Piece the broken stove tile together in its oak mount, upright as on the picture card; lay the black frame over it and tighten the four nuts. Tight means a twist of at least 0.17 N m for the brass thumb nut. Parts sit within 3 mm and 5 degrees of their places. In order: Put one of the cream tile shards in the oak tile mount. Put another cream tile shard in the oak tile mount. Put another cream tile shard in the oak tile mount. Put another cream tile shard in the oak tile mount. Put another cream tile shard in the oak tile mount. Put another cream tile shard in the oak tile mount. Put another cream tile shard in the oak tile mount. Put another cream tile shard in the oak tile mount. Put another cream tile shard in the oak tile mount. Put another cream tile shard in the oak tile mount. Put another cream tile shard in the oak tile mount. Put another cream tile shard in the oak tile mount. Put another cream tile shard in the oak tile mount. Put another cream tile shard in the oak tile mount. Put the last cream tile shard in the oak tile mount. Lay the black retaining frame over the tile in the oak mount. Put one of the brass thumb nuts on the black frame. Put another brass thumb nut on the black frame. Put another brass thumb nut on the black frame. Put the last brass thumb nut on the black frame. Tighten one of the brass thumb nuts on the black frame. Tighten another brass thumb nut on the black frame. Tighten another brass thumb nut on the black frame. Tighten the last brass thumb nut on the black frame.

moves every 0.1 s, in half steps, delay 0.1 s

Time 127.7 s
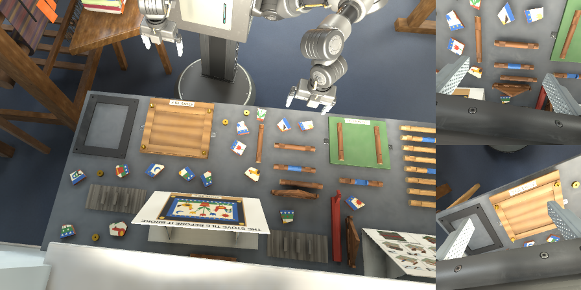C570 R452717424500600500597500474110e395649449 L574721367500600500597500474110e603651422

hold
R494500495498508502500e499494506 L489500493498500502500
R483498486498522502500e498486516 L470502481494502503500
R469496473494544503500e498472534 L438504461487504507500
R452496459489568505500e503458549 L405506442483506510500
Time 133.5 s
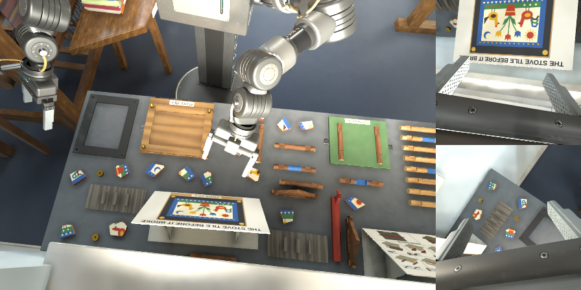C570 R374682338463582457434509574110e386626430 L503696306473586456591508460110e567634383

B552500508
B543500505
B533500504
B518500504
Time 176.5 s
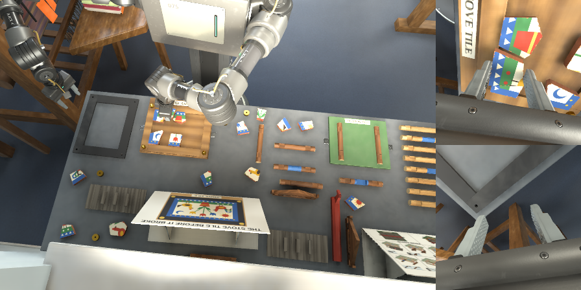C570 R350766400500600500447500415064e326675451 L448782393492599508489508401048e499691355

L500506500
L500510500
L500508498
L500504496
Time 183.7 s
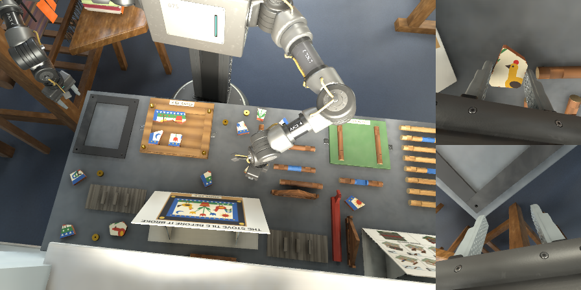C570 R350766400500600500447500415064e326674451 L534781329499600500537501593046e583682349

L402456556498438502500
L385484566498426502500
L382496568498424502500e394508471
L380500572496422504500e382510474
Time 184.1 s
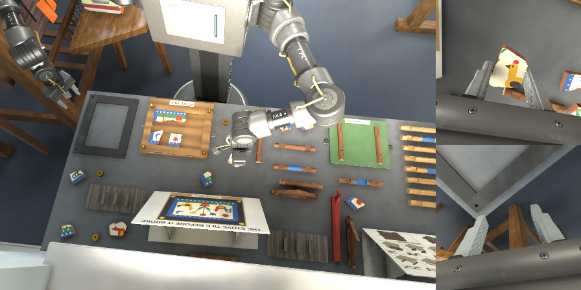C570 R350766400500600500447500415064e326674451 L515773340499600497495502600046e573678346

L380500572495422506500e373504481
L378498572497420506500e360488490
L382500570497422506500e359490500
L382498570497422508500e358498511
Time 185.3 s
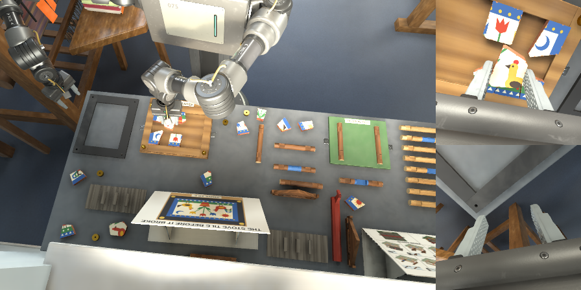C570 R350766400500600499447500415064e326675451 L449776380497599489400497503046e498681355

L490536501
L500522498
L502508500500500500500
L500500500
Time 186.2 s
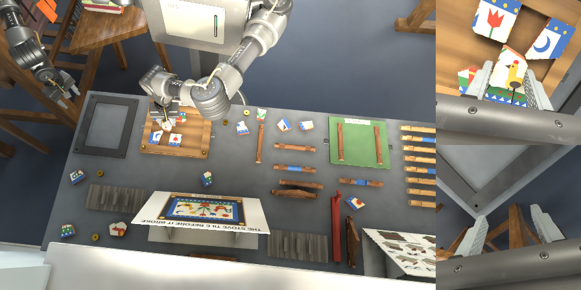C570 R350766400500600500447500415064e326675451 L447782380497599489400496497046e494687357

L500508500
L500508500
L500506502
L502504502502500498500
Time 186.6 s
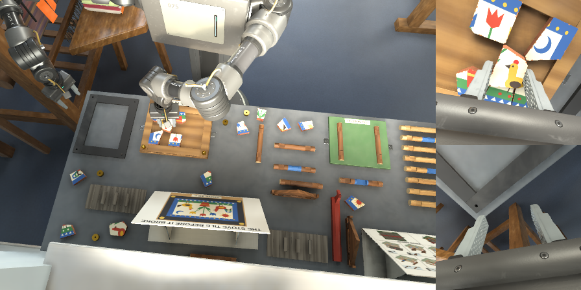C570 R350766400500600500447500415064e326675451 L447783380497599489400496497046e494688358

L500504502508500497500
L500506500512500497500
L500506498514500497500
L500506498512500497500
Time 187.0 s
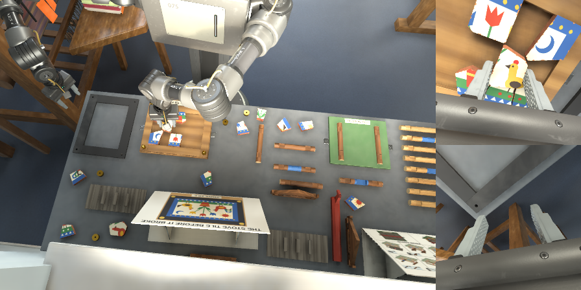C570 R350766400500600500447500415064e326675451 L447785380499600495400498497046e495689357

L500508498
L500510500504500498500
L502512500
L502510500500500500514
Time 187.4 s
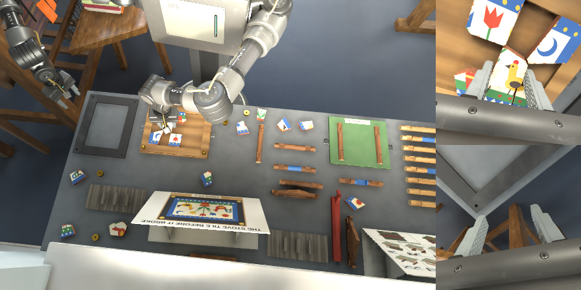C570 R350766400500600500447500415064e326675451 L447786380500600500400500497046e496691356

L500504500500500500507
L500500500
hold
hold
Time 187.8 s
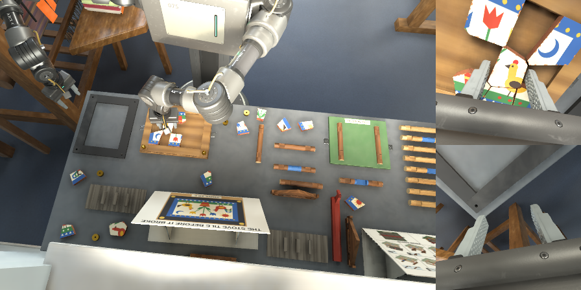C570 R350766400500600500447500415064e326675451 L447787380500600500400500497053e496692357

hold
L502482500
L505462494500502500515
L521442472500514500500
L540440448500528500500
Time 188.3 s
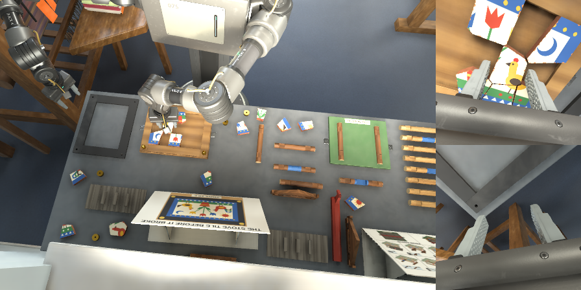C570 R350766400500600500447500415064e326675451 L447784380500600500400500498053e497690356

L561458420500542500500e574448463
L575482401500550500500e586460463
L582498392500554500500e592468465
L582500392500556500500
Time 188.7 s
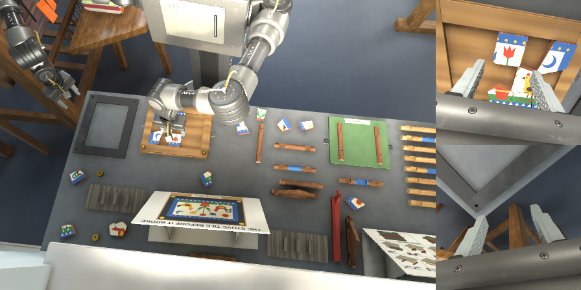C570 R350766400500600500447500415064e326675451 L457776366500600500403500523068e510680349

L579500394500556500500
L580498392500556500500
L579500394500556500500
L579500396500556500500
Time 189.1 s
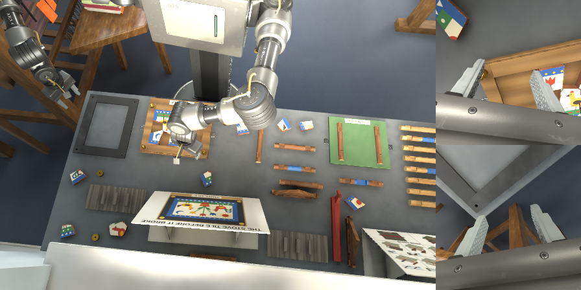C570 R350766400500600500447500415064e326675451 L473776344500600500418500558068e526675345

L570502407500550500500
L556508425500540500500
L533518453498524500500
L516524478498512500500
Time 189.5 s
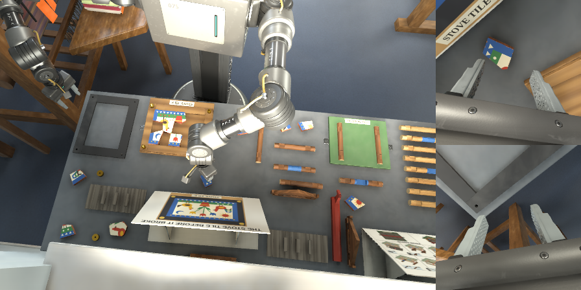C570 R350766400500600500447500415064e326675451 L487776325500600501442499582068e536674343

L505520494
hold
hold
hold
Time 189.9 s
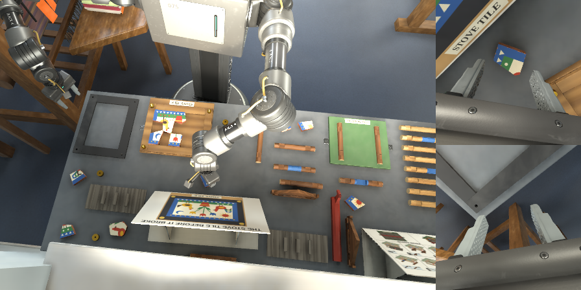C570 R350766400500600500447500415064e326675451 L489780322500600500447500585068e537676343

L500512502
L500526502
L500542500
L498548500
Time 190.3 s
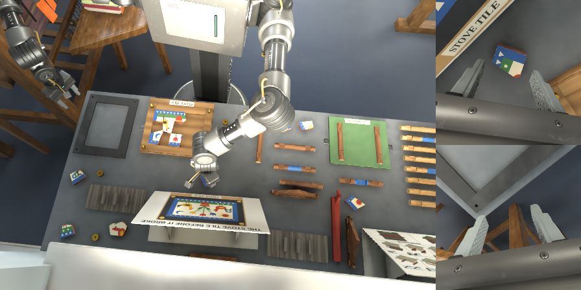C570 R350766400500600500447500415064e326675451 L489783323500600500447500585068e536678343

L498542500e486526501
L500530500
L500514500
hold
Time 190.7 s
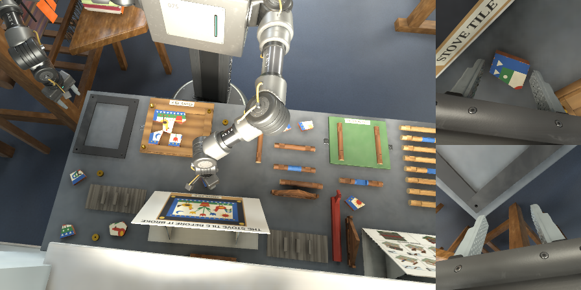C570 R350766400500600500447500415064e326674451 L489791323500600500447500585068e534683343

L500500500
L500500500500500500478
hold
hold
hold
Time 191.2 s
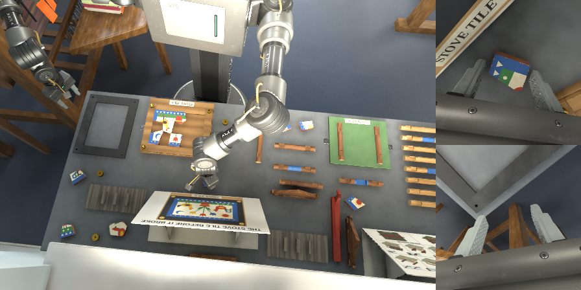C570 R350766400500600500447500415064e326674451 L489791323500600500447500585058e534684343

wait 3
L502500500500498500490
hold
L500500502500500500500
L500500502
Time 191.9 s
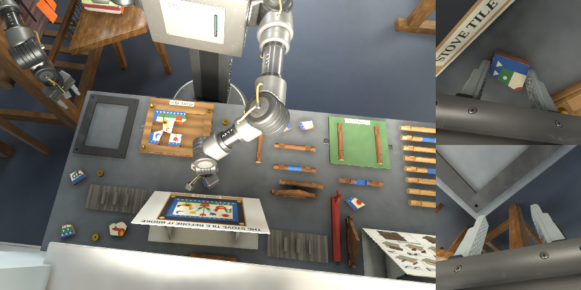C570 R350766400500600500447500415064e326674451 L489791323500600500446500584053e534684343

hold
hold
hold
L500480500
L500456502500498500500
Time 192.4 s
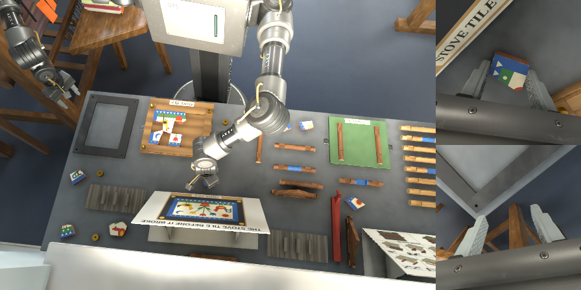C570 R350766400500600500447500415064e326674451 L489791323500600500446500584053e534684343

L499422512500484500500
L497406530500466500500
L492424554500438500500
L490462575502418500500
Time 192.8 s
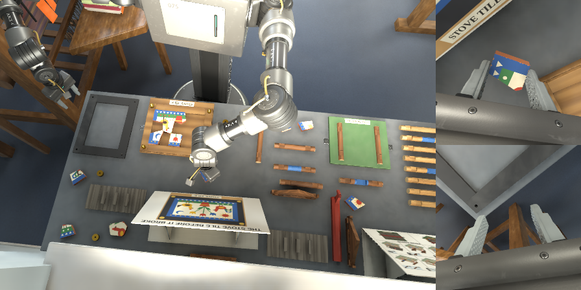C570 R350766400500600500447500415064e326674451 L488776326500600499434500575053e538675343

L489490585502406500500e508506499
L489498585502402500500
L487500585502402500500
L489500585502402500500
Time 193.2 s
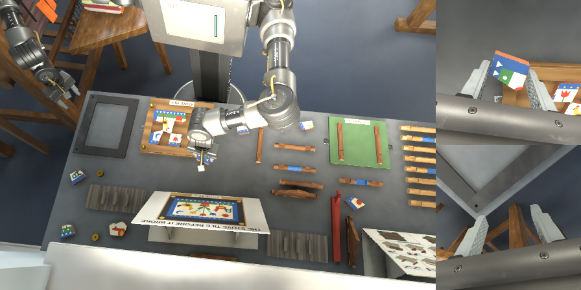C570 R350766400500600500447500415064e326674451 L486773343500600500402500520053e540674343

L489500585500402500500
L489500587500400500500e472514501
L487500585502402500500e461502504
L487500587502400500500e451490507
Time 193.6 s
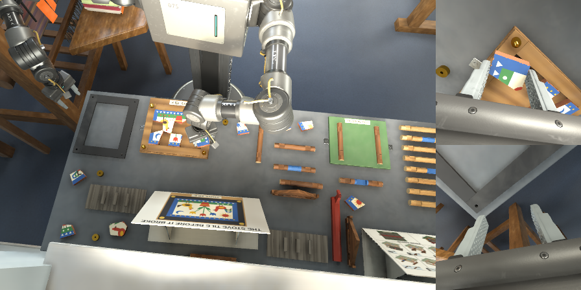C570 R350766400500600500447500415064e326674451 L484773360499600499411499455053e537678343

L489500587502400500500e445496510
L489500585502402500500e445502510
L490500581502406500500
L490504575502412500500e438494516
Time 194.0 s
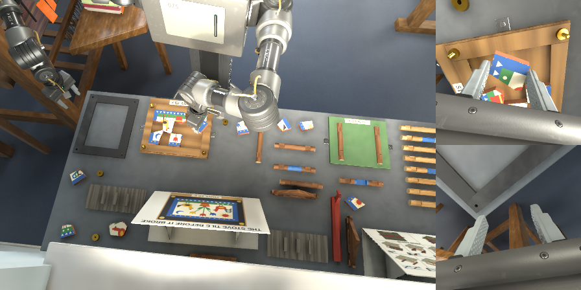C570 R350766400500600500447500415064e326674451 L482773377499600500458499409053e527678344

L492520559502430500500e440498518
L494536542502450498500e457522512
L498542522502474500500e475540507
L501538508500490500500e494538499
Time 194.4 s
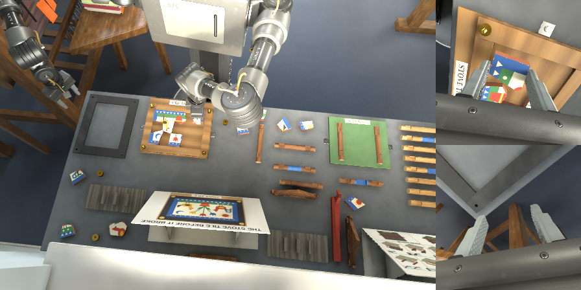C570 R350766400500600499447500415064e326674451 L480778388500600500500500400053e516679347

L502522500e498522500
Le498514500
L500500500
hold
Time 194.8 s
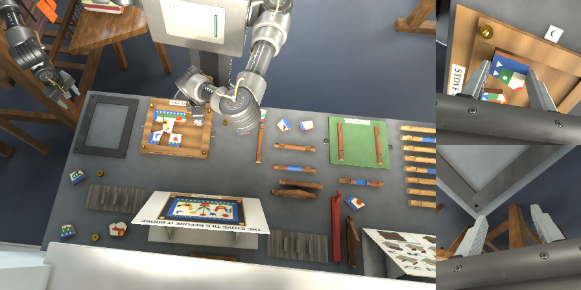C570 R350766400500600500447500415064e326674451 L480782388500600500502500400053e515685347

hold
L500500500
L500502500
L498504500
L500508500
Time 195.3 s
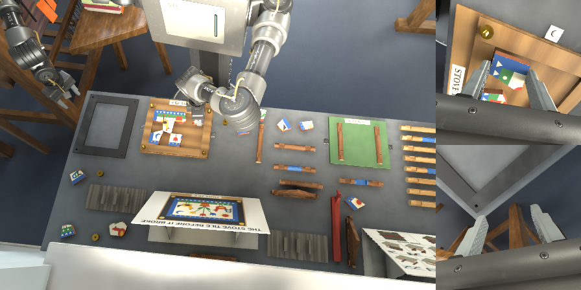C570 R350766400500600500447500415064e326674451 L480782388500600500502500400053e515685347

L500508500
L500510500
L500510500
L500510500
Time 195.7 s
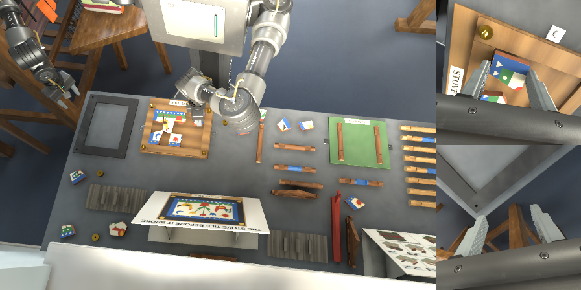C570 R350766400500600500447500415064e326674451 L480784388500600500502500400053e515687347

L502510500
L504508502
L504506502
L502506500
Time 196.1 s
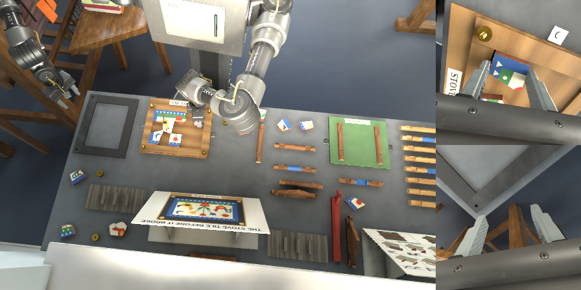C570 R350766400500600500447500415064e326674451 L480786388500600500502500400053e515689347

L502506500500498500514
L502502500500498500507
hold
hold
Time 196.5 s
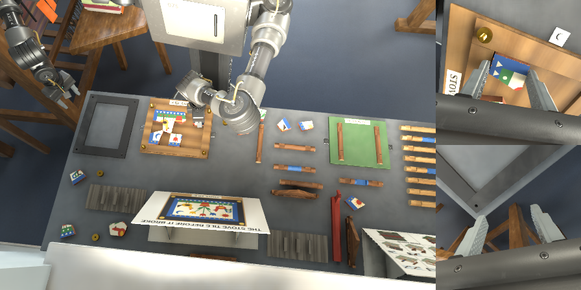C570 R350766400500600500447500415064e326674451 L481787388500600500503500400061e515690347

L500500500
hold
hold
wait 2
L502480500
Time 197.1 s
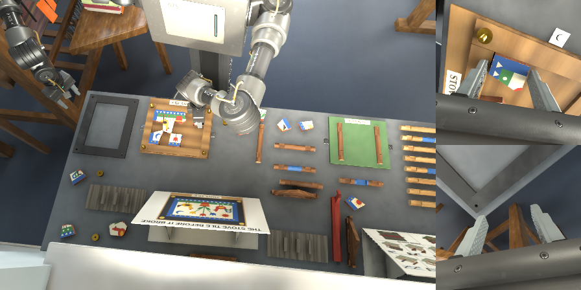C570 R350766400500600500447500415064e326674451 L481787388500600500503500400060e515690347

L506458499500498500500
L529434493504490498500e533436491
L560422488508480497500e570424485
L595428480511466493500e611430479
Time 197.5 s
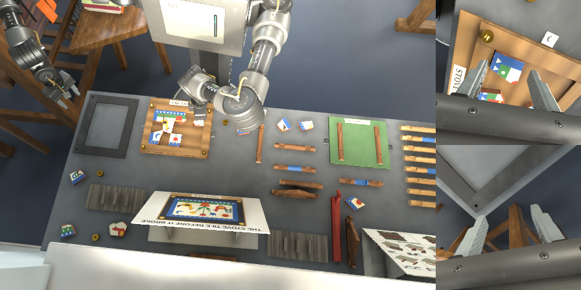C570 R350766400500600500447500415064e326674451 L484778387500600501507501400060e518683346

L617442476513458491500e641446482
L627454473515454490500e660456492
L629454473515454488500
L629454473514452485500
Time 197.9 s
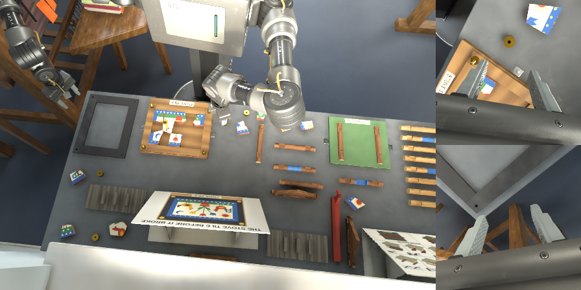C570 R350766400500600500447500415064e326674451 L506766382504599511535509407060e543671343

L631454475514454485500
L629454475514454485500
L631452473512454483500e646464563
L629454473512454481500e628468569
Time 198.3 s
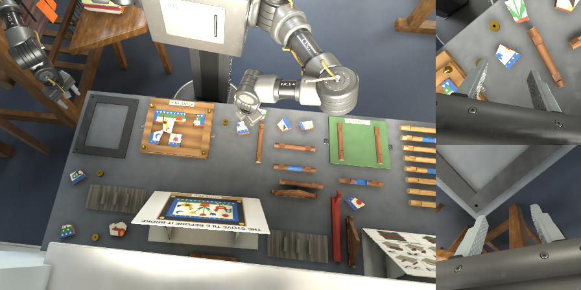C570 R350766400500600500447500415064e326674451 L532757377508597521563512423060e576664349

L625454475510456479500e607472569
L613458477510460481500e580472563
L595466480508468483500e555470550
L572476485505476486500e535480536
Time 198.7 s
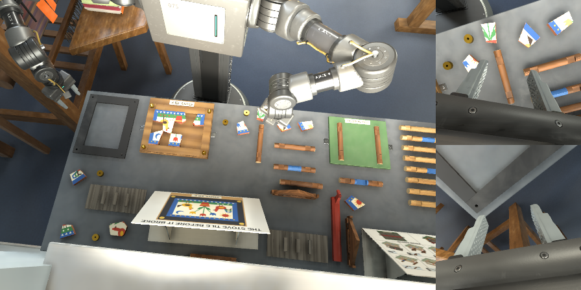C570 R350766400500600500447500415064e326674451 L555748372512594531583507445060e599658363

L549484489503484490500
L525490495503492494500
hold
hold
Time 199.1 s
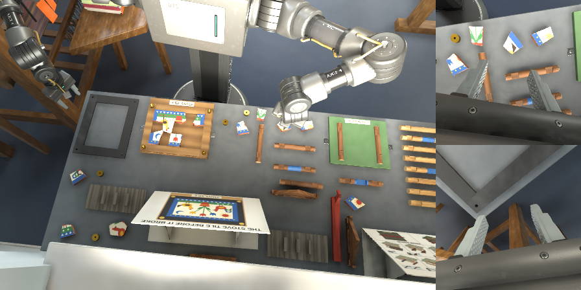C570 R350766400500600500447500415064e326674451 L564745370514593534588504454060e605655369

hold
L506510501500512504513
L512522503497528512500
L521538506496550522500
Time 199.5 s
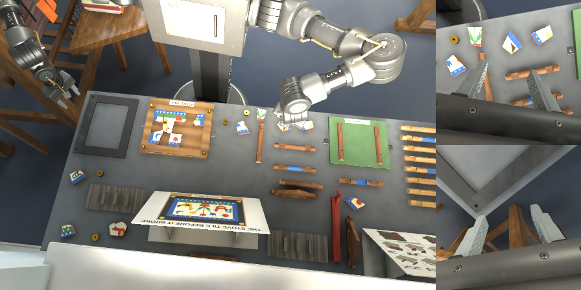C570 R350766400500600500447500415064e326674451 L564747370514593534586505449064e605656369

L529550511495568530500
L537562514495582534500e556548540
L539566514493588533500e563552549
L539564514489590531500e563556557
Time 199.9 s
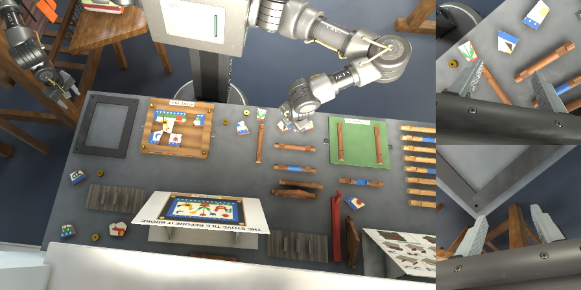C570 R350766400500600500447500415064e326674451 L570757372509596525550517415073e614663374

L539562516487592529500e562560565
L540560518485592527500e564566579
L542556520485592525500e563572591
L546546521484594520500e558570600
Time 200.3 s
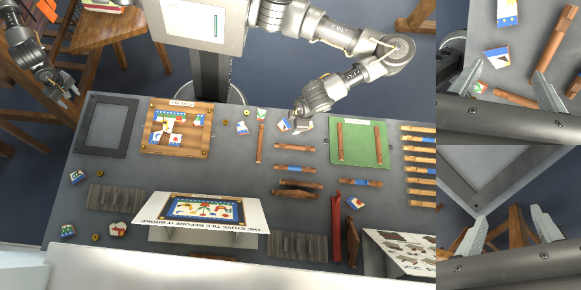C570 R350766400500600500447500415064e326674451 L578770375501599513487513402073e626675387

L552536523484596514500e549558608
L556522526485596509500e539546605
Re502498500 L558512526486594503500e530532598
L554504524488584499500e524516581
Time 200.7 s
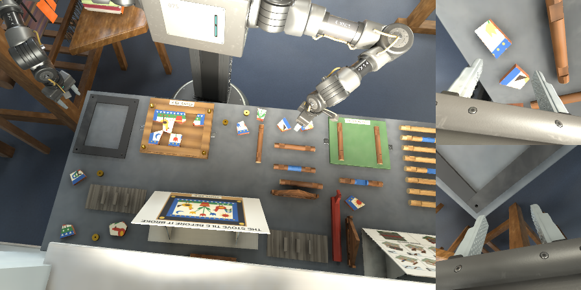C570 R350766400500600500447500415064e326675451 L588776380497600504429501429073e636687407

L546504521492570495500e514504560
L531512513496546496500e509498533
L516522506498524498500
L506520503
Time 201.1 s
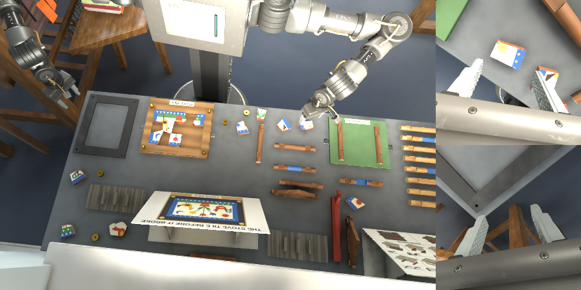C570 R350766400500600499447500415064e326674451 L596778384500600500407500464073e639689420

hold
hold
hold
L498512500
L498526500
